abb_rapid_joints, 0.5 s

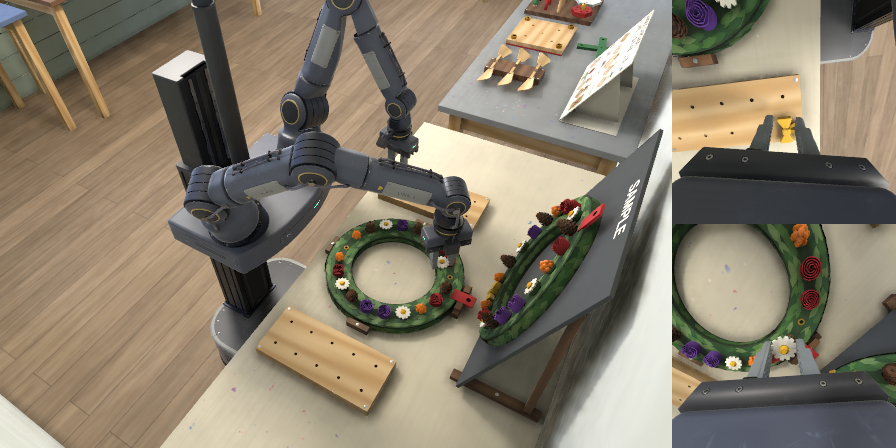R joints -22 65 1 57 -21 68 77, 589 12 115, 0 0 -100, 70 71 0, 33. L joints -9 17 -28 130 -21 31 79, 320 295 102, 0 -1 -100, -98 20 0, 31. Torso joints 532. Base. Camera 826 -769 1105, -39 56 -73, 85 53 -5
T_ROB_R: MoveAbsJ [-22.0,64.7,1.2,57.0,-21.4,67.8,77.3], vmax, fine, tool0;
T_ROB_R: g_MoveTo 33.3;
T_ROB_L: MoveAbsJ [-8.8,16.6,-27.8,129.6,-21.5,31.4,78.8], vmax, fine, tool0;
T_ROB_L: g_MoveTo 31.0;
Set_torso [532.3];
Set_base [0.0,0.0,0.0];

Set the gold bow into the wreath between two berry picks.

T_ROB_R: MoveAbsJ [-23.7,72.9,1.2,46.0,-20.8,70.5,77.5], vmax, fine, tool0;
T_ROB_R: g_MoveTo 22.5;
T_ROB_L: MoveAbsJ [-0.3,20.0,-30.1,126.3,-16.6,27.9,76.6], vmax, fine, tool0;
Set_base [0.2,0.2,0.0];
